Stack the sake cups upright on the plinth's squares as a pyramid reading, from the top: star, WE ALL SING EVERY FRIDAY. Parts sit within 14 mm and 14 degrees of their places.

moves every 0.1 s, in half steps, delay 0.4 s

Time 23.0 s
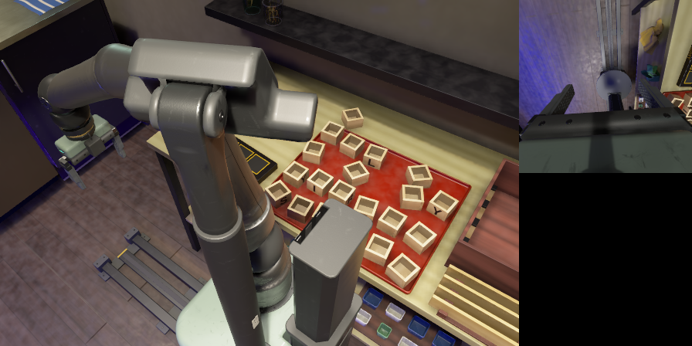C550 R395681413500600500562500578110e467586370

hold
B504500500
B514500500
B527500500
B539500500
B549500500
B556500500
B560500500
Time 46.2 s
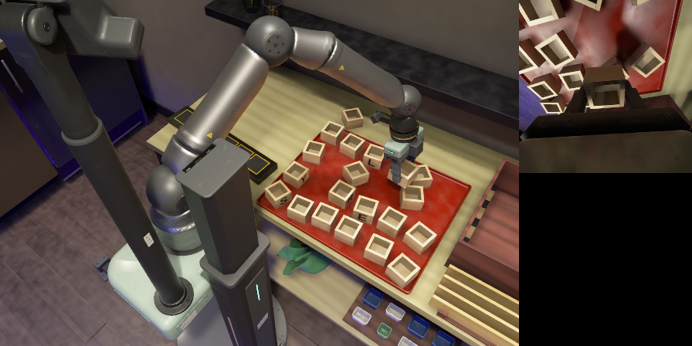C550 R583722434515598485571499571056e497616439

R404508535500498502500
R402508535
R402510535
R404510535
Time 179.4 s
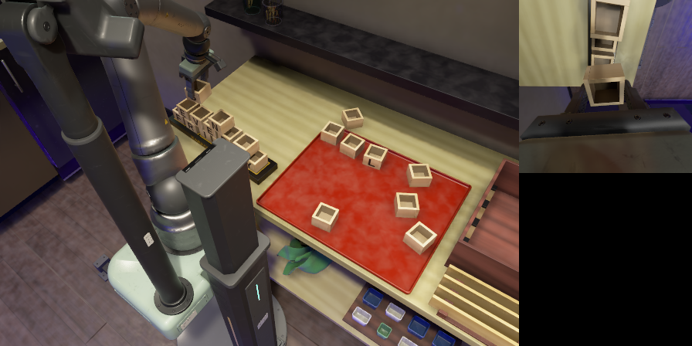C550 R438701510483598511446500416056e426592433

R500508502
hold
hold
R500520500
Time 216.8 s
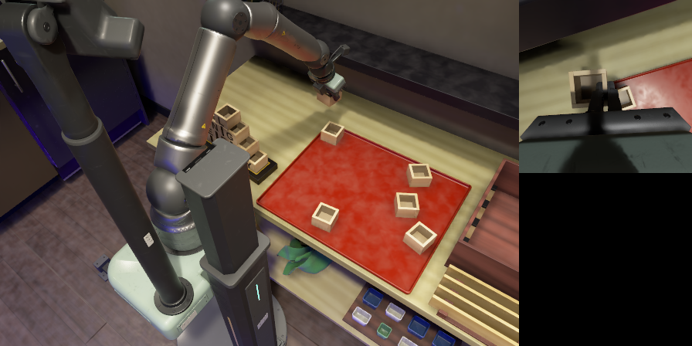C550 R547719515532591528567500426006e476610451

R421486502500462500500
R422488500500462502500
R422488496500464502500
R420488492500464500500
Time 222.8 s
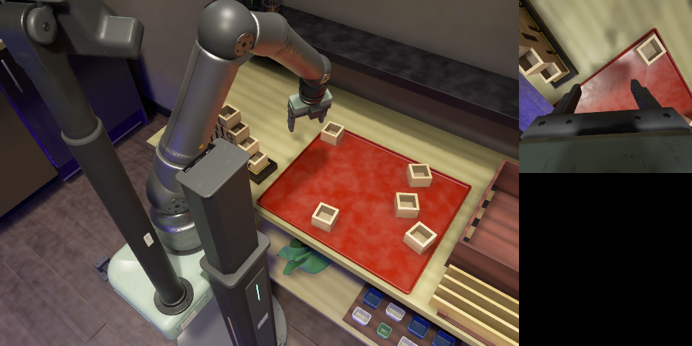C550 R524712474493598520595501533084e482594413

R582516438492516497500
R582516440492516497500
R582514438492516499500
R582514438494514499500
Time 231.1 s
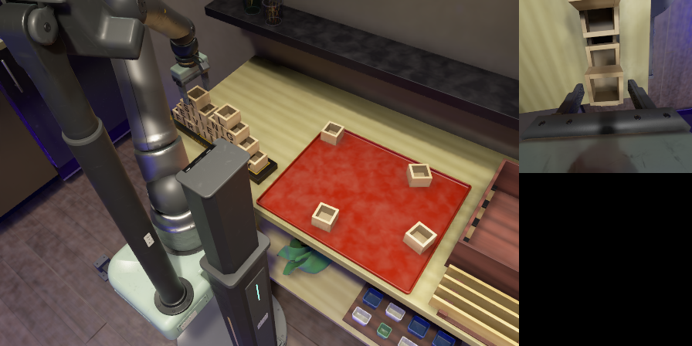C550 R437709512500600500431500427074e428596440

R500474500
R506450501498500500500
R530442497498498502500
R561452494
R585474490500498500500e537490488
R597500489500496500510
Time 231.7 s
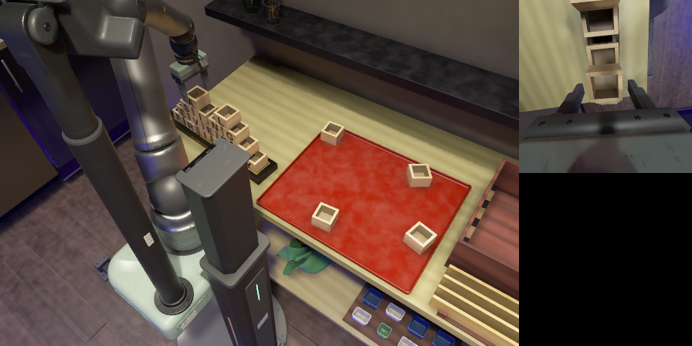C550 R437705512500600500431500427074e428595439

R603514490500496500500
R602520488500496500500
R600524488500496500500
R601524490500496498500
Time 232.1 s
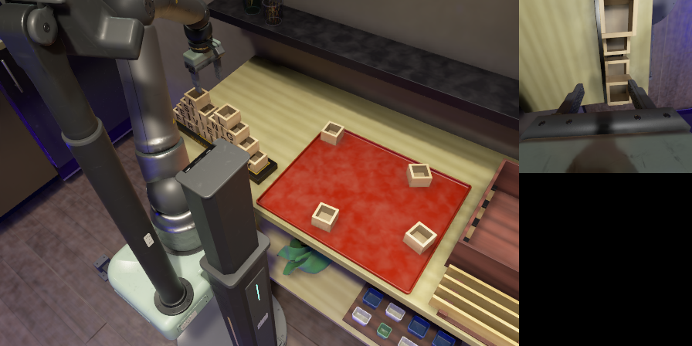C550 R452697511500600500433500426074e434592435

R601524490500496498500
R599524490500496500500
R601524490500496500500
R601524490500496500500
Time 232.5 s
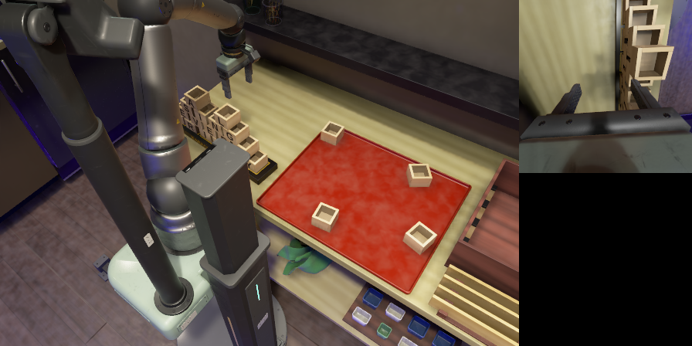C550 R475702508500600499435499424084e441594439

R599524490502496500500
R599524490
R599524490500496498500
R599528490
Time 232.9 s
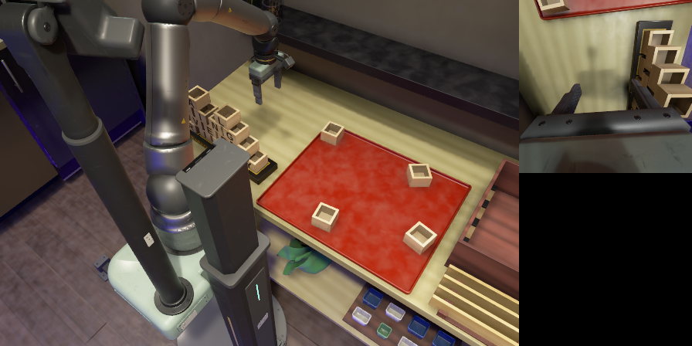C550 R498707506500600499438499422084e450598445

R599532490500496500500e567538519
R597536489500496500500e569542515
R589546491500496498500
R575554493500496498500
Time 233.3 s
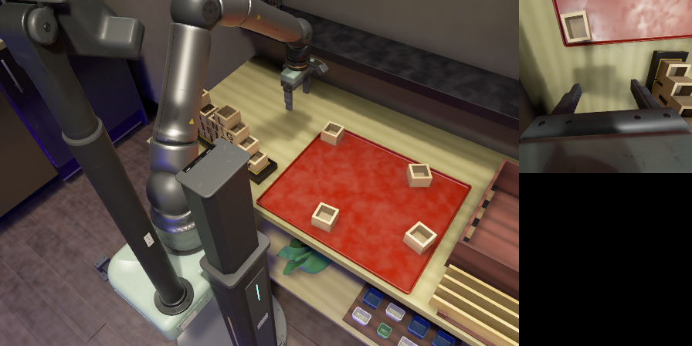C550 R520713503500600500440500420084e462605451

R551552495
R526546497502498500500
R510528499
hold
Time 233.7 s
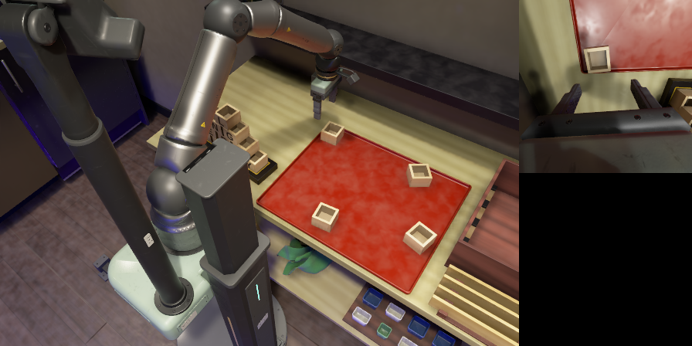C550 R541722501500600499442499418084e477615456

hold
hold
R500536500
R498570500
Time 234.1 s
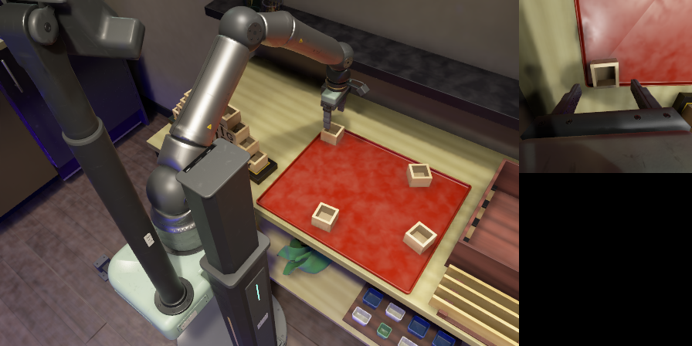C550 R546730500500600500443500418084e484622458

R498572500
R500550498
R500532500
R500518502
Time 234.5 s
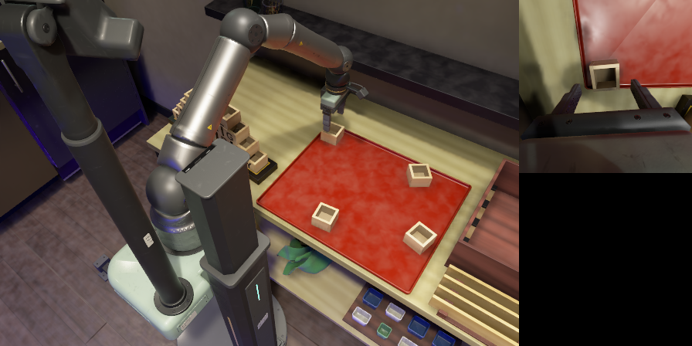C550 R546736500500600500443500418084e484623459

R500508500
hold
hold
R500500500500500500460
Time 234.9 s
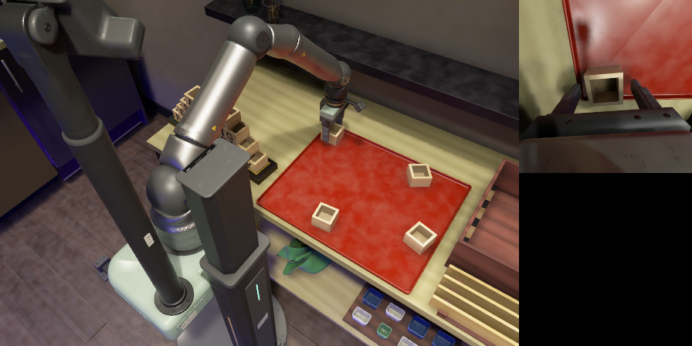C550 R546746500500600500443500418084e487629462

R500500500500500500460
R500500500500500500460
R500500500500500500460
R500498500500500500490
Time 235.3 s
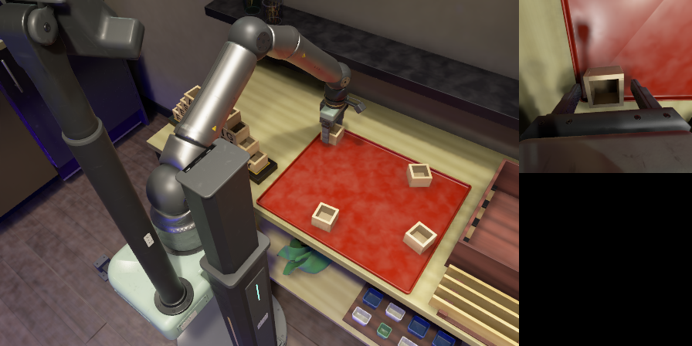C550 R546746500500600500443500418084e487630463

R500498500500500500490
R500496500500500500490
R500480500500492500500
R500458500500482500500
R500448500500472500500
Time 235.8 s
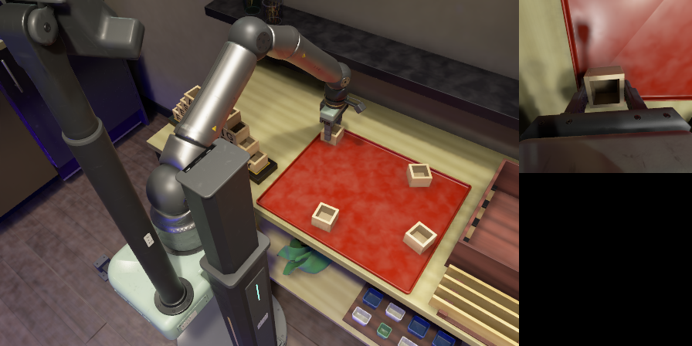C550 R546746500500600500443500418056e487630463

R500446500498466500500
R496446500500464500500
R490446501500462500500
R484448500500462500500
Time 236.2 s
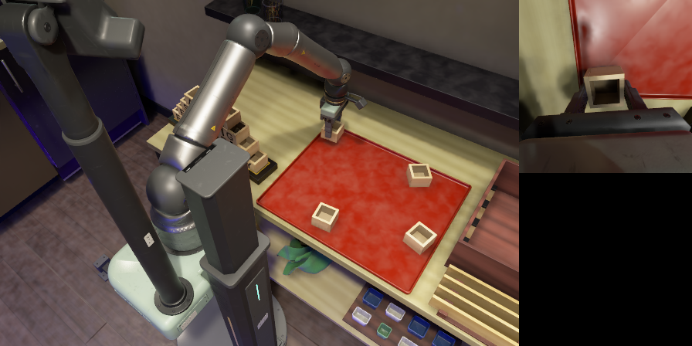C550 R546742500500600500449500414056e487627461

R478452500500462500500
R470458499500464500500
R464462500500464500500
R460464500500462500500
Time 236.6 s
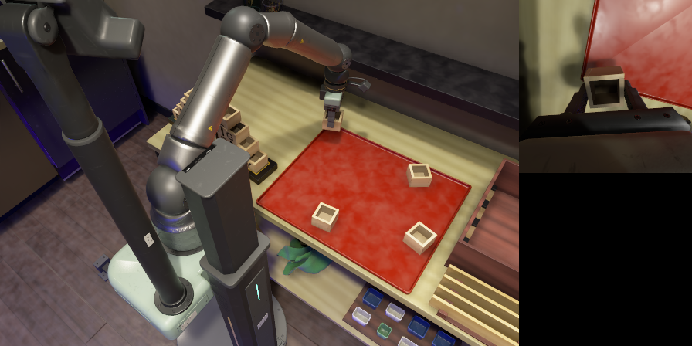C550 R545729500500600500475500403056e484620456

R456466500500462500500
R454472500498462500500e482470474
R452474499498462500500e482472476
R454476500500464502500
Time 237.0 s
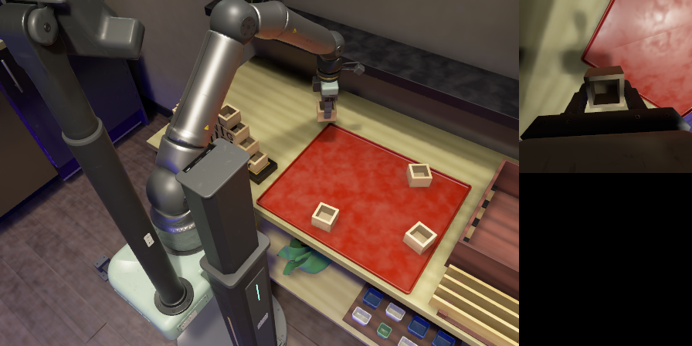C550 R539720500501600500503500400056e480612451

R450478501500464502500
R450480501500464500500
R450482499500462500500
R450482499500462500500
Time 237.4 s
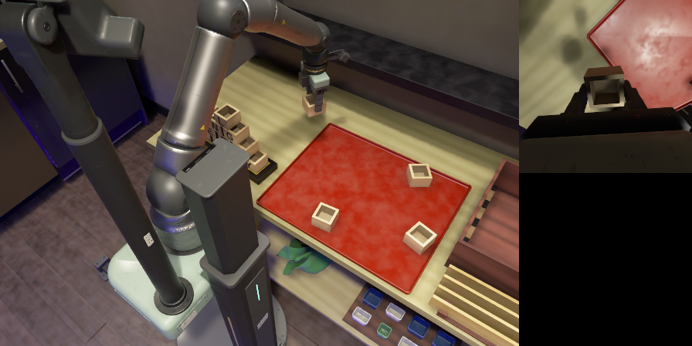C550 R529713500501600500533500406056e475605445

R450482501500464500500
R448482501500464502500
R448482499500462502500
R448484499500462500500
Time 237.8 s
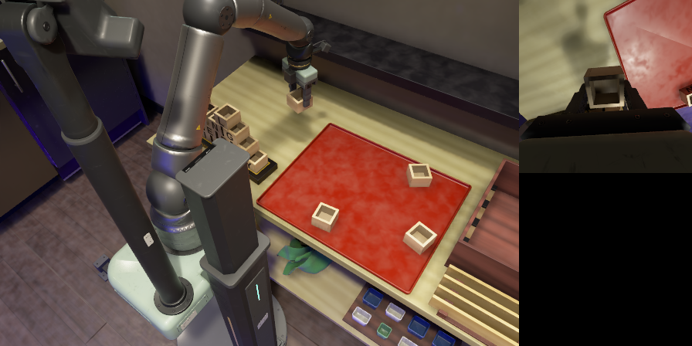C550 R517708500501600500558500419056e470600441

R448484499498462500500
R450482501498464500500
R450482499500464500500
R448482499500462500500
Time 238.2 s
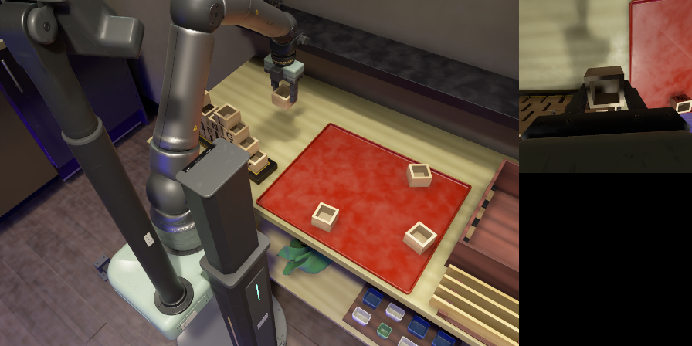C550 R506704500500600501579500439056e465596436

R448484499500462500500
R450482501500462502500
R450482499500464502500
R450482499500464500500
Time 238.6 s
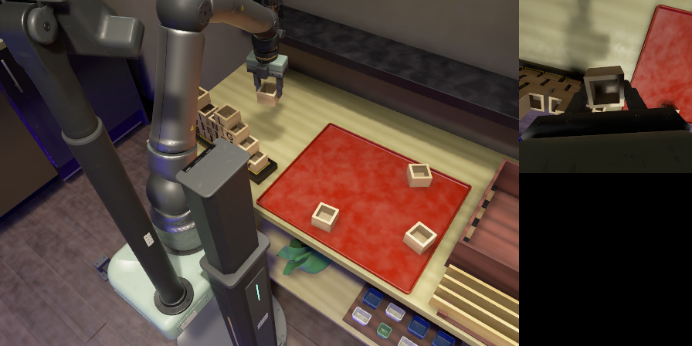C550 R494700500500600500593500464056e460593432

R448484501500462500500
R448484501500462500500
R448484501500464500500
R448486499500464500500
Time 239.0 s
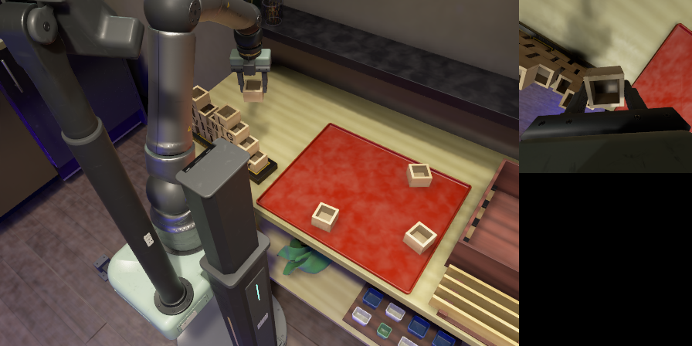C550 R483697500500600500600500493056e456590428

R448490499500462500500
R448492499500462502500
R446494499500464502500
R448502501500464500500
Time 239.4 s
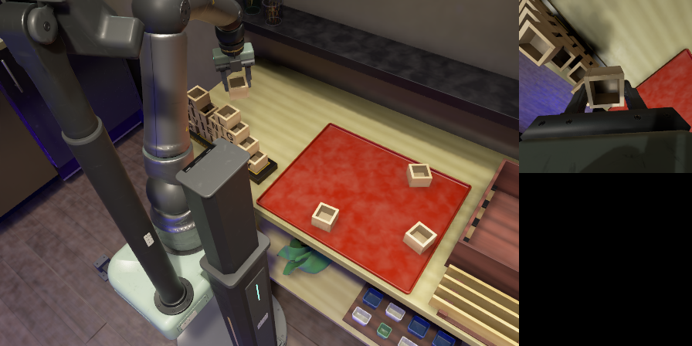C550 R471693500500600500598500522056e452588424

R450512501500462500500
R462524500500464500500
R476532500500468500500
R488524501500482500500
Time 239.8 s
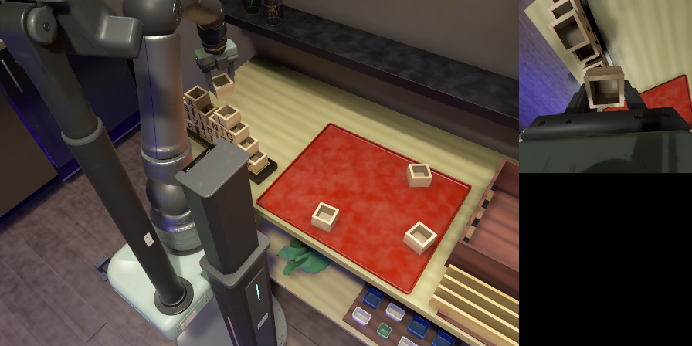C550 R459691500500600500587500549056e449587422

R496508500500494500500
Re508500499
hold
hold
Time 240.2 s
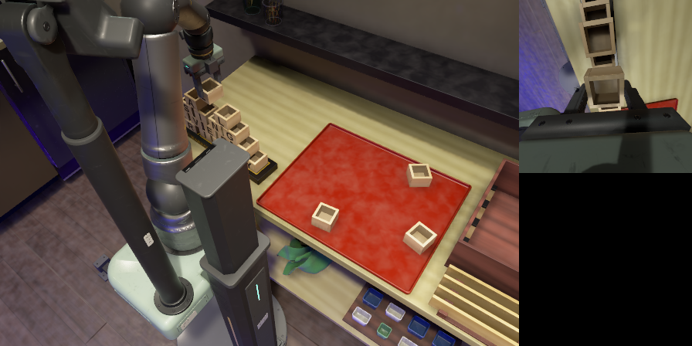C550 R451696500500600500570500571056e448588424

R500528500
R500556502
R502556502
R500542500
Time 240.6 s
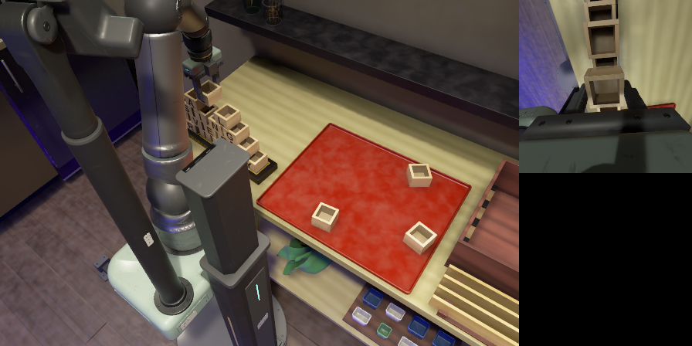C550 R450697500500600500568500573056e449588424

R500530500
R500520500
R500510500
R500504500500500500518
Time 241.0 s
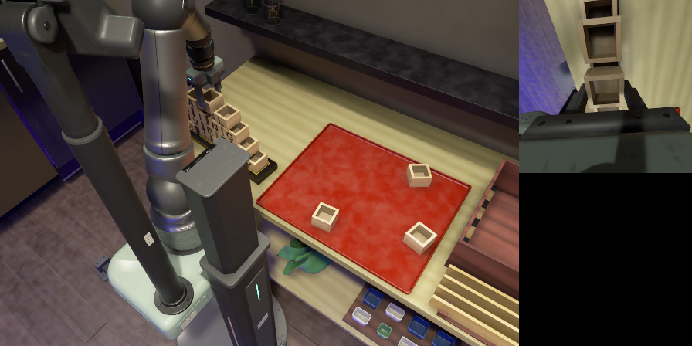C550 R450706500500600500568500573056e451590430

hold
hold
hold
hold
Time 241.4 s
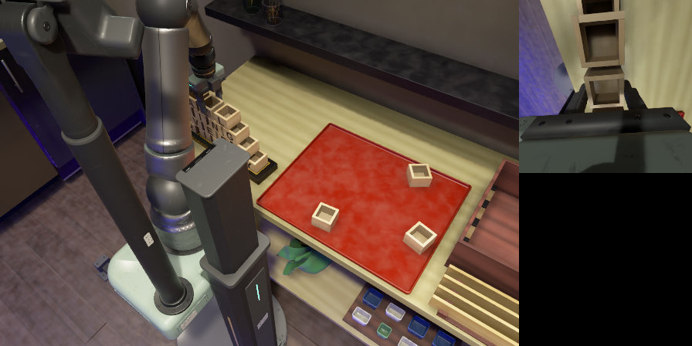C550 R450711500500600500568500573056e452592433

hold
R500474500
R506446499
R531438489500504498500
R560448480500510500500
R585470474500512500500
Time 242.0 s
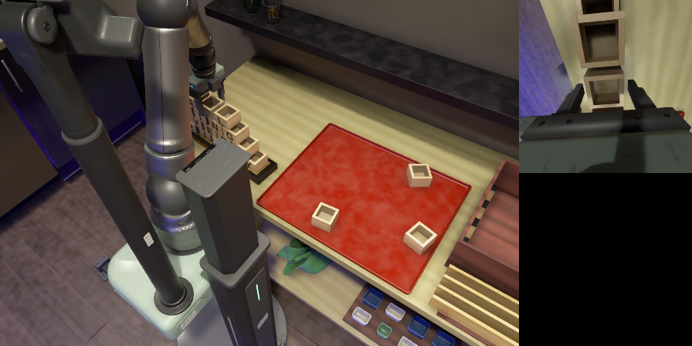C550 R450710500500600500569500573074e452592433

R597492469500514500510
R602508468500516500500
R602512468500516500500
R602514468500516500500
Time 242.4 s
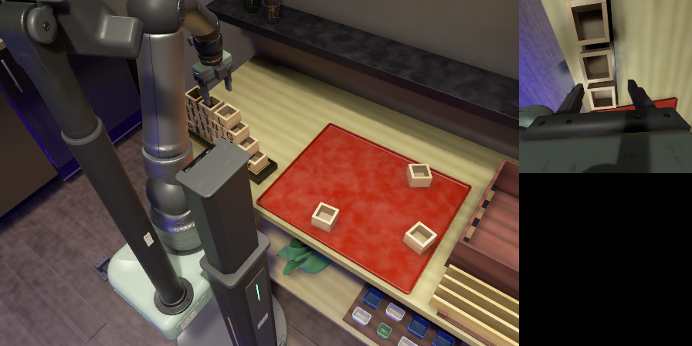C550 R460698497500600500572500569074e451588424

R602516468500516500500
R600516467500516498500
R602516468498516498500e542512504
R601516470500516500500
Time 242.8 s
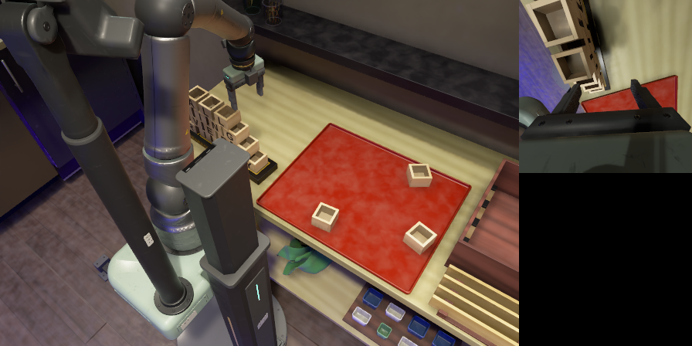C550 R482699490500600501580500560084e455588421

R601516470500516500500
R599514469500514498500
R600516467500514498500
R602516468500516500500
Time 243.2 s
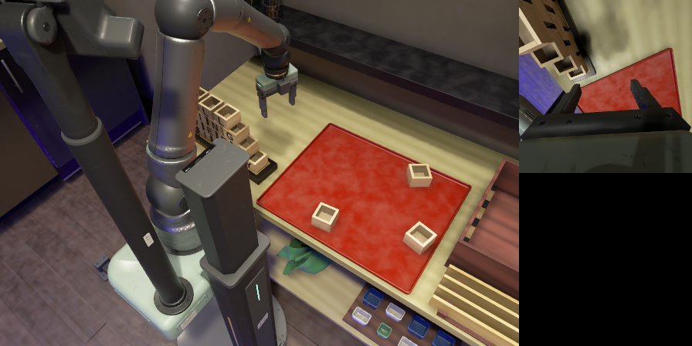C550 R505703483500600500587500550084e463590422

R602516468500516500500
R600516467500516498500
R600516467500516498500
R601516470500516500500
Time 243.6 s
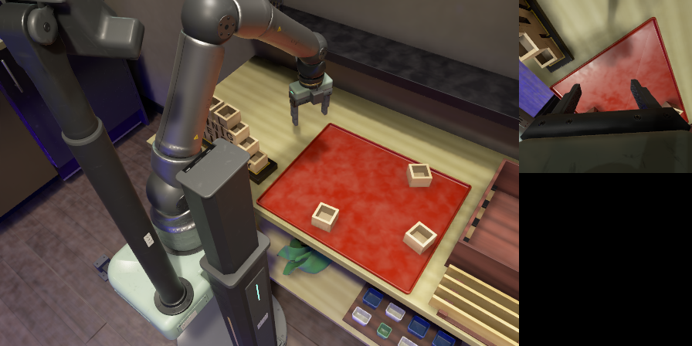C550 R527707476500600500592500540084e473594424

R601514470500516500500
R600514467500516498500
R600516467500514498500e563546494
R602518468500514500500
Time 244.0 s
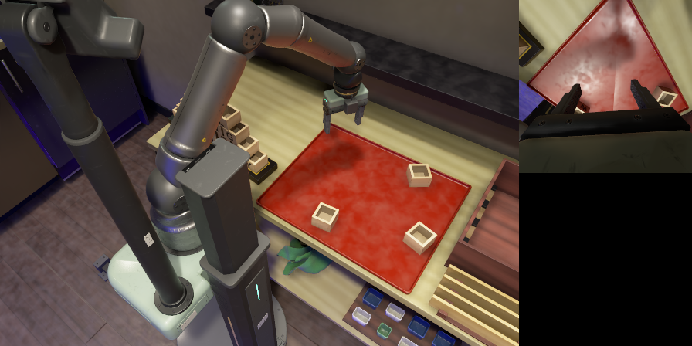C550 R550710468500600500596500528084e485600426

R602518468500516500500
R599522469500516498500
R597528471500516498500
R591538473500516500500
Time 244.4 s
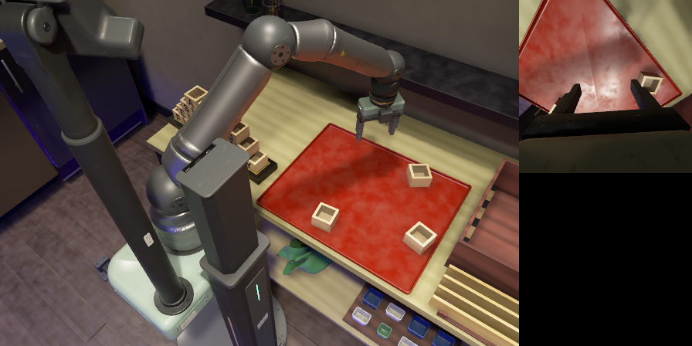C550 R573714461500600500599500516084e499610426

R581548474500514500500
R554552483500512498500
R529548491500508498500
R512526497500504498500
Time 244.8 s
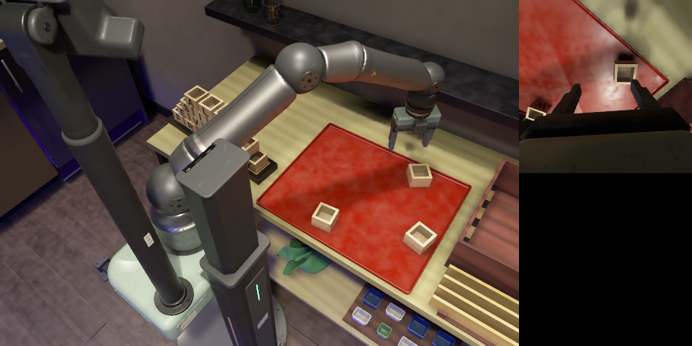C550 R595719454500600500600500504084e513625426

R504508498
hold
hold
R500538502
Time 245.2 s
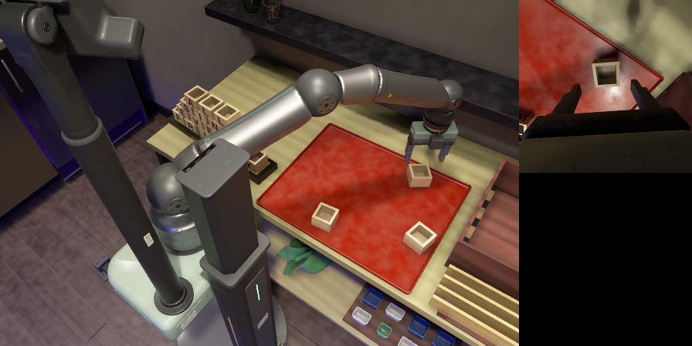C550 R605730451500600500600500496084e523641425

R500572502
R500574502
R500550502
R500532500
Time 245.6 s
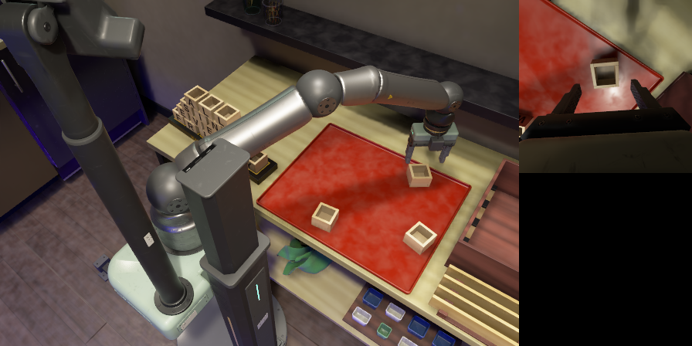C550 R605731451501600500600499496084e523642425

R500520500
hold
hold
R500500500500500500460
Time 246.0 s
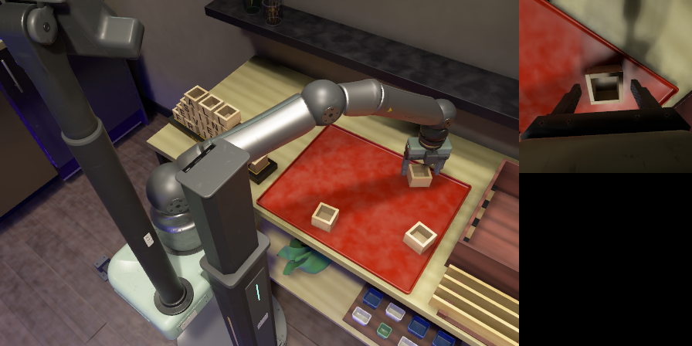C550 R605745451500600500600500496084e526649427

R500500500500500500460
R500500500500500500460
R500500500500500500460
R500500500500500500490
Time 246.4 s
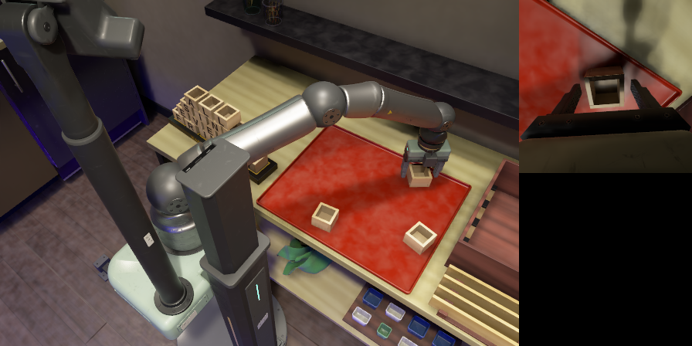C550 R605746451500600500600500496084e526651427

R500500500500500500490
R500496500500502500490
R500474500500506500500
R496448500500512500500
R479430506500524500500
R461428512500534502500
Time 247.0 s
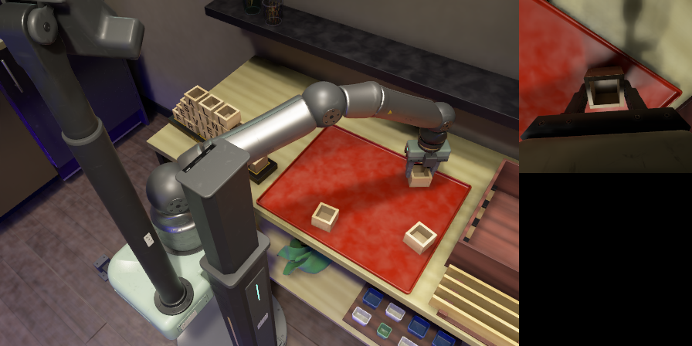C550 R605746451500600500600500496056e526651427

R440438518500536502500
R424452521500536500500
R415462524500536500500
R413468524500536502500
